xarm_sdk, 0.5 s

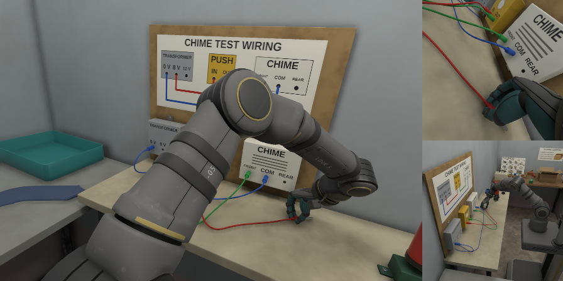R 516 -173 871, 0 0 -100, 76 65 1, 9, tips 13 31 102, 17 52 104, 4 54 104. Base. Camera -29 -121 1243, 88 35 -33, 40 -91 9
arm.set_servo_cartesian([516.0, -172.9, 871.4, 179.7, 0.0, 130.7])
arm.set_gripper_position(91)
arm.move_thumb(13.3, 31.3, 102.5)
arm.move_index(17.4, 51.6, 104.0)
arm.move_middle(3.5, 53.6, 104.3)
base.move(0.0, 0.0, 0.0)

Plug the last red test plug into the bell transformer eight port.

arm.set_servo_cartesian([493.2, -157.1, 935.5, 180.2, 0.1, 136.2])
arm.set_gripper_position(0)
arm.move_thumb(14.3, 38.3, 100.5)
arm.move_index(17.6, 44.7, 102.4)
arm.move_middle(3.4, 49.9, 103.0)
